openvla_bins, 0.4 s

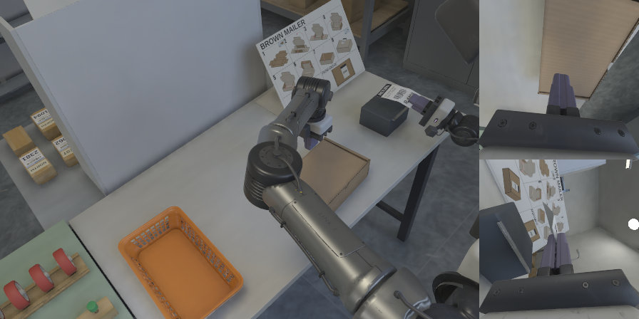R 535 -182 1230, -77 -56 32, 7 -56 -82, 0. L 199 -47 1109, 11 68 72, 72 44 -53, 0. Base. Camera 1743, -12 -68 -72

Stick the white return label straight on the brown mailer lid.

120 133 124 127 129 128 0 128 128 128 128 128 128 0 128 128 128
